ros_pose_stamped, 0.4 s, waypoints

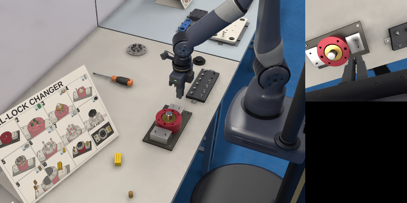R 355 129 126, -1 -1 -100, -6 -100 1, 7. Base. Camera 5 1190 1069, 30 -69 -66, -91 -40 0
pose: {position: {x: 0.3554, y: 0.1293, z: 0.1257}, orientation: {x: 0.999, y: -0.031, z: -0.003, w: 0.005}}
gripper: {position: 0.0066}
base: {forward: 0.0000, left: 0.0000, turn_left: 0.000}

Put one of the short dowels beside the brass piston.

pose: {position: {x: 0.3717, y: 0.2217, z: 0.1077}, orientation: {x: 1.000, y: -0.007, z: -0.003, w: 0.001}}
gripper: {position: 0.0004}
